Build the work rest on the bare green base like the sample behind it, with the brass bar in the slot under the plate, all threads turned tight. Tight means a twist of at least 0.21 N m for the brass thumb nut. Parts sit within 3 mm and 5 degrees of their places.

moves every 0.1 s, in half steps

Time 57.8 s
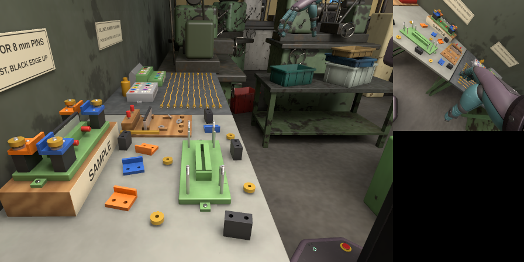C526 R596518483500600500400500493096t515488623i521606624m504606625r487607622l472604602e656407432

R500500498
B504501499
B515505497
B529509495
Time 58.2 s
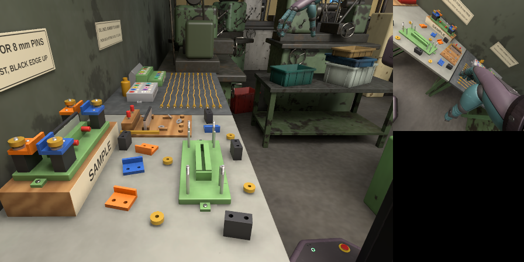C526 R594518482500600500400500493096t515488623i521606624m504606625r487607622l472604602e654407431

B542513493
B551515492
B555517491
B554517490
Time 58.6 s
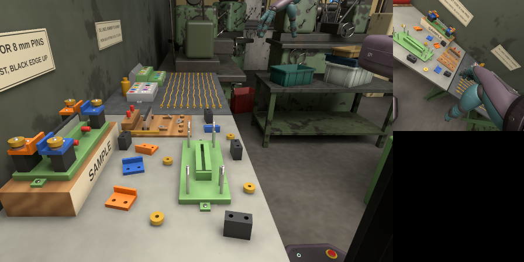C526 R572518475500600500400500496096t515488623i521606624m504606625r487607622l472604602e634407424

R504498501 B550515491
B541512493
B530509495
B516505497
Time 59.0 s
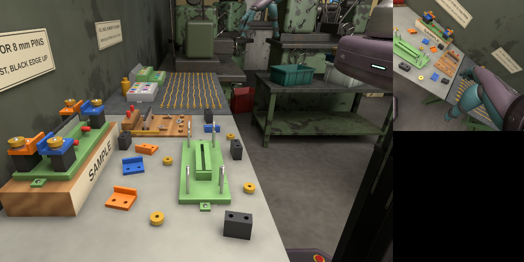C526 R557518470500600500400500498096t515488623i521606624m504606625r487607622l472604602e616407417

hold
hold
hold
hold
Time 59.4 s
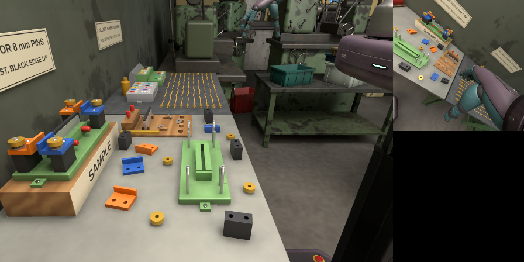C526 R558518471500600500400500498096t515488623i521606624m504606625r487607622l472604602e616407417

hold
hold
hold
hold
hold
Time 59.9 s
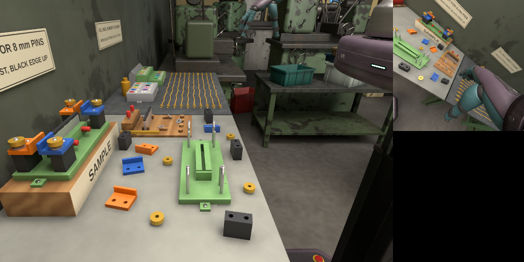C526 R558518471500600500400500498096t515488623i521606624m504606625r487607622l472604602e615407417

R500504498
R500512498e500512500
R500522498e500524500
R500534498e500536498
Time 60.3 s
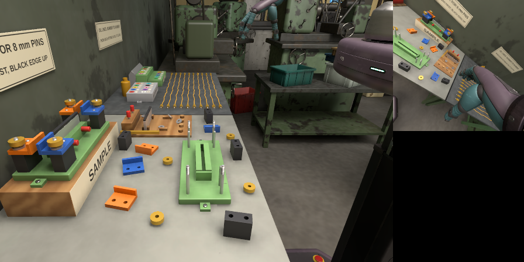C526 R558520471500600500400500498096t515488623i521606624m504606625r487607622l472604602e615409417

R500544498e500546498
R500554498e500554502
R500564498e501558506
R500564500e501558506
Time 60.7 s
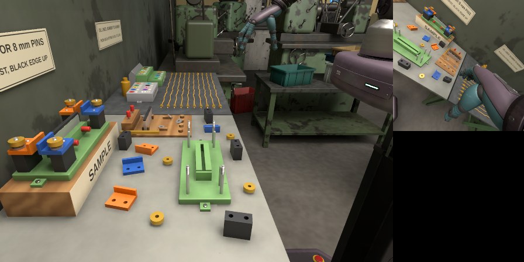C526 R558530470500600500400500498096t515488623i521606624m504606625r487607622l472604602e615417418

R500562500e501558506
R500558500e500556502
R500556498e500556502
R500554498e500554500
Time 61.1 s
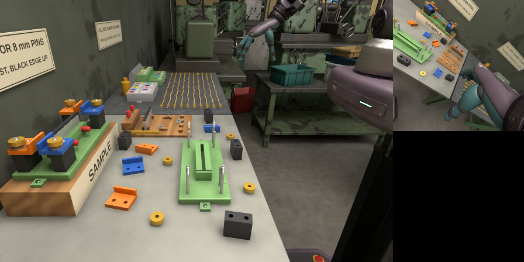C526 R558539471500600500400500498096t515488623i521606624m504606625r487607622l472604602e615426419

R500552498e500554498
R500552498e500554498
R500552498e500554498
R500554498e500556500
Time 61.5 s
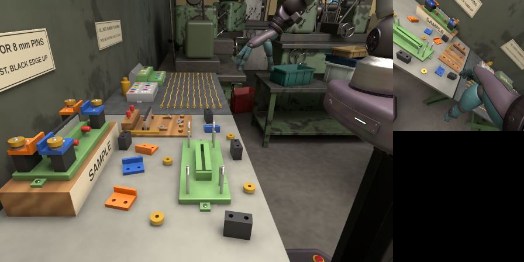C526 R558548471500600500400500498096t515488623i521606624m504606625r487607622l472604602e615435419

R500554498e500556500
R500554498e500556498
R502554500e500556500
R502554500e500556498
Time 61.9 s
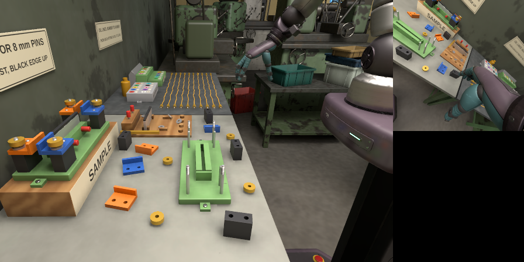C526 R558557471500600500400500498096t515488623i521606624m504606625r487607622l472604602e615444418

R500558500e500558502
R500556498e500556500
R500556498e500556500
R500554498e500556498
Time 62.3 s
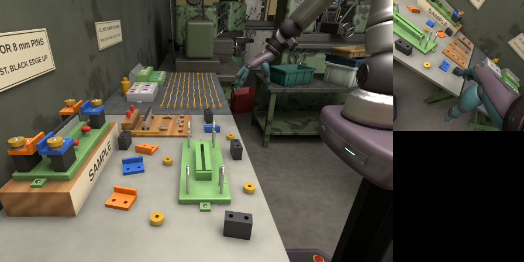C526 R558566471500600500400500498096t515488623i521606624m504606625r487607622l472604602e615453419

R500556498e500556500
R500554498e500556500
R500554498e500554500
R500552498e498554498
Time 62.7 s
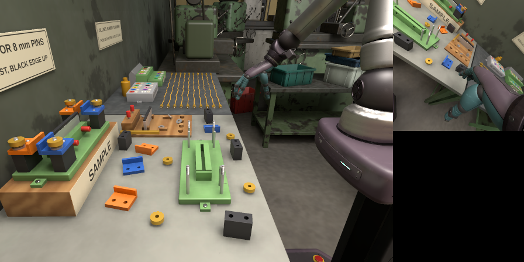C526 R558575470500600500400500498096t515488623i521606624m504606625r487607622l472604602e616462419

R500554500e498554500
R500554500e500554500
R500550500e500554498
R500544498e499552492
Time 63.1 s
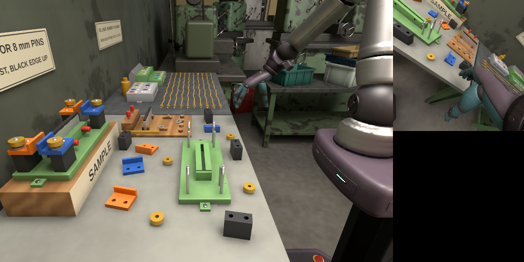C526 R558584471500600500400500498096t515488623i521606624m504606625r487607622l472604602e615471418

R500532498e500542490
R500522498e499528494
hold
hold
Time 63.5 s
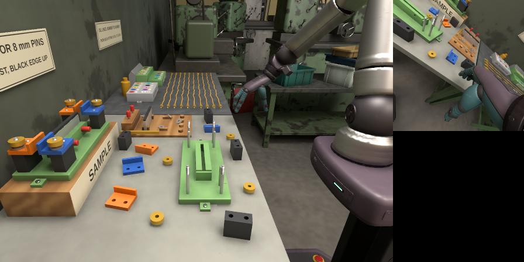C526 R558587471500600500400500498096t515488623i521606624m504606625r487607622l472604602e615476417

hold
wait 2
Ri501500500r500495501
Rm501500500r500472499l501485506
Ri502500500m502500500r501440477l505454502
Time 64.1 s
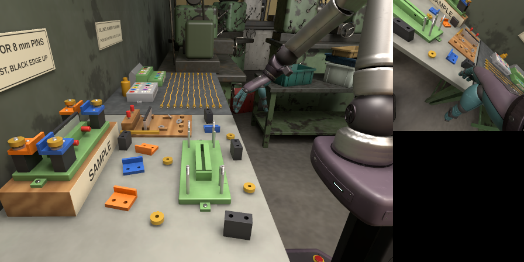C526 R558587471500600500400500498096t515488623i522605624m504606625r487599623l472602604e615476417

Rr502440452l507436478
Rr504464447l506451454
Rl504479458
Rr500500487l501499476
